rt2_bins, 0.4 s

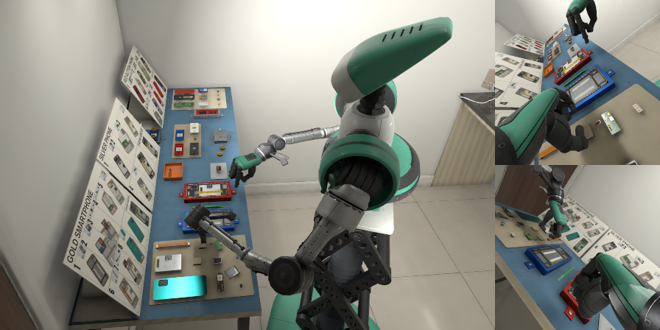R 417 -103 924, 31 31 -90, 65 62 44, 0, tips 21 44 80, 18 48 125, 6 44 74, -10 40 66, -22 39 59. L 463 145 893, 1 -1 -100, -38 92 -2, 15, tips 17 -25 106, 17 -67 108, 6 -43 74, -10 -40 66, -22 -39 59. Base. Camera 88 1031 1941, 19 -76 -62, -97 -26 2

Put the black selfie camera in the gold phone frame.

0 128 128 128 128 128 128 255 128 128 128 128 128 128 128 128 128 128 128 128 128 128 128 70 176 129 129 129 136 221 128 132 128 129 131 127 128 128 127 128 128 127 128 128 127 128 128 128
